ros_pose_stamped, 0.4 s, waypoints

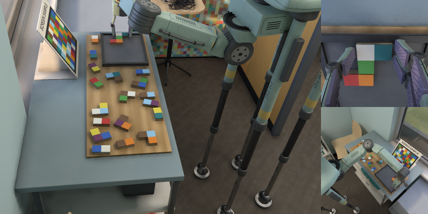R 531 -447 46, 0 1 -100, -98 21 0, 62. Base. Camera 943 936 879, -32 -68 -66, -93 35 9
pose: {position: {x: 0.5310, y: -0.4470, z: 0.0462}, orientation: {x: -0.630, y: 0.776, z: 0.002, w: 0.003}}
gripper: {position: 0.0625}
base: {forward: 0.0000, left: 0.0000, turn_left: 0.000}

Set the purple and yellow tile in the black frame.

pose: {position: {x: 0.5507, y: -0.4245, z: 0.0672}, orientation: {x: -0.580, y: 0.815, z: 0.001, w: -0.001}}
gripper: {position: 0.0664}
